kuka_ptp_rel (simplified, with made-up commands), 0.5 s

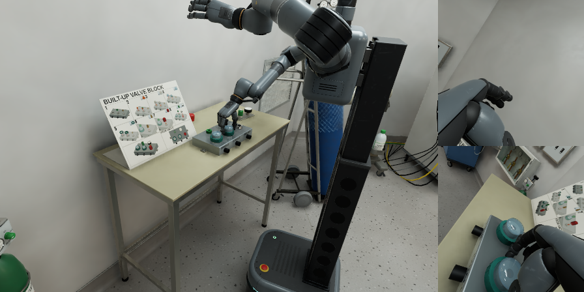R joints 47 54 -84 115 37 -36 28, 457 -22 922, -1 -1 -100, 50 87 -1, 39, tips 17 5 124, 26 76 125, 6 44 75, -13 40 67. L joints -31 103 63 142 -141 50 -32, 494 166 1439, 74 -64 -21, -67 -67 -33, 96, tips 17 13 122, 29 -106 123, 6 -107 125, -18 -107 121. Torso joints 801. Base. Camera 31 1163 1493, 32 -82 -47, -92 -39 5

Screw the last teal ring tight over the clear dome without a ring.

R: PTP_REL {A1 -15.59, A2 -8.16, A3 9.85, A4 1.21, A5 -26.10, A6 -22.64, A7 31.84}
R: GRIP(19.8)
R: SET_thumb({thumb_x 3.2, thumb_y 30.4, thumb_z -6.1})
R: SET_index({index_x -2.2, index_y -26.4, index_z -10.6})
R: SET_middle({middle_x 0.0, middle_y 0.1, middle_z -4.4})
R: SET_ring({ring_x 0.1, ring_y -0.1, ring_z -4.8})
L: PTP_REL {A1 0.08, A2 0.24, A3 0.04, A4 0.03, A5 0.02, A6 0.18, A7 0.16}
